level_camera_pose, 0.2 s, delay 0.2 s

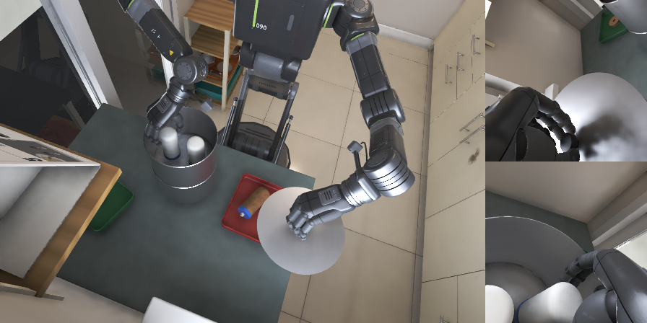R -155 761 498, 0 100 1, -79 1 -61, 55, tips 15 12 124, 23 82 126, 7 82 126, -10 39 63, -21 39 58. L 203 665 208, -7 95 -29, 100 9 4, 16, tips 13 -32 124, 21 -63 125, 4 -64 125, -12 -59 122, -28 -61 109. Base. Camera 1028, 8 87 48, 100 -9 0
R461690374500600501421501439055t500500500i500500500m500500500r500500500l500500500 L551666302493595471600509504016t500500500i500500500m500500500r500500500l500500500 B500500500

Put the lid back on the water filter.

R461690375500600501490501400055m499501500r500501502l500500501 L551666302493595471600509504001t503485495i500509497m500505498
